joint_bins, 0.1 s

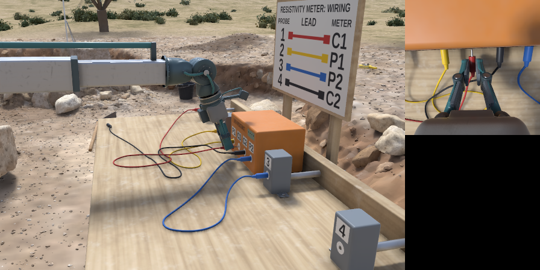R joints -4 89 196 196 -2 -69 5, 978 57 52, 34 -1 -94, -1 -100 0, 12. Torso joints 595. Base. Camera 654 -941 411, 23 92 -30, 97 -24 0

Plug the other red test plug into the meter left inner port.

128 128 129 129 128 128 128 0 128 128 128 128
